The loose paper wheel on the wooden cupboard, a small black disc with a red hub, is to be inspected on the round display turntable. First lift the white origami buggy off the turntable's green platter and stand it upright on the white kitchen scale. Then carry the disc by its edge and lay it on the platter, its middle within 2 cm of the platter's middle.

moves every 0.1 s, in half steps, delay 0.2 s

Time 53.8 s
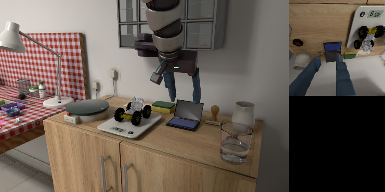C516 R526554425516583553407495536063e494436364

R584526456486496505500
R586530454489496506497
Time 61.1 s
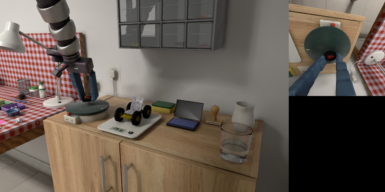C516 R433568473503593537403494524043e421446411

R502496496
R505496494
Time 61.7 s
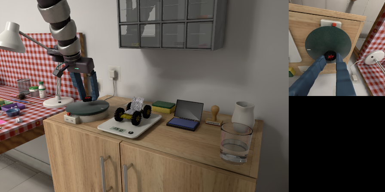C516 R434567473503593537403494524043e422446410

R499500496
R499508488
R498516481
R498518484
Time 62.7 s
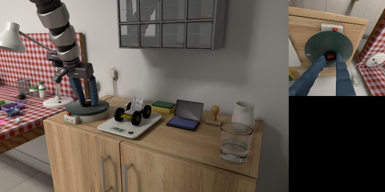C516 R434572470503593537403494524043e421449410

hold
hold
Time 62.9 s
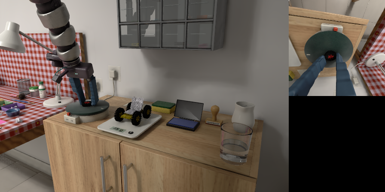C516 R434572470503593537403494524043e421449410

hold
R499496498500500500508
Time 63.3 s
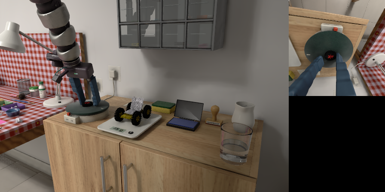C516 R434572470503593537403494524055e421449410

R494472489
R498450484500500500507
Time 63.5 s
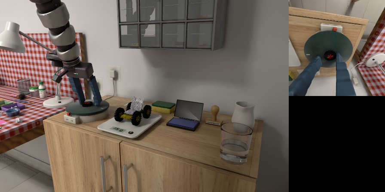C516 R433572470503593537403494524062e421449410

R499428476
R499414468498500501506
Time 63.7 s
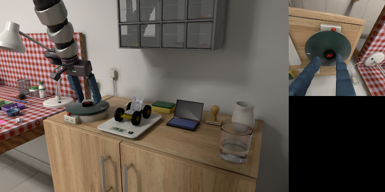C516 R433568470504593537403494524066e419447409

R499408466
R499414468497498500504
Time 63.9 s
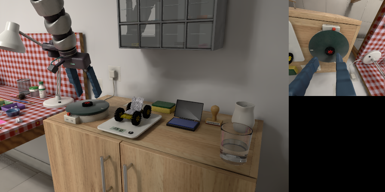C516 R432560468504592538403494524073e416441406

R497430472
R497452477497500500500
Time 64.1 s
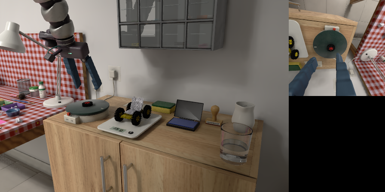C516 R432550465503592538403493524079e412434402

R500476487
hold
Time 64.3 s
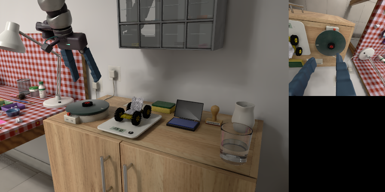C516 R432543463503593538403494523080e409427399

hold
hold
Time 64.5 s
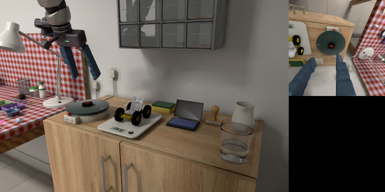C516 R432542462503593537403494524080e408425398

hold
hold
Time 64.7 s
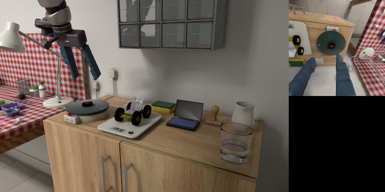C516 R432542462503593537403494524080e408425398

hold
hold
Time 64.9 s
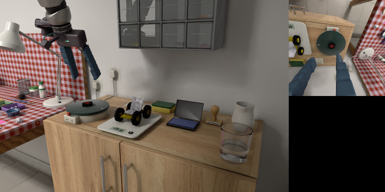C516 R432542462503593537403494524080e408425398

hold
hold
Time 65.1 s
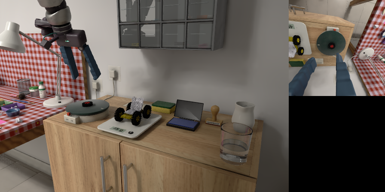C516 R432542462503593537403494524080e408425398

hold
hold
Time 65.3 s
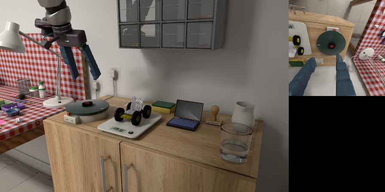C516 R432542462503593537403494524080e408425398

done
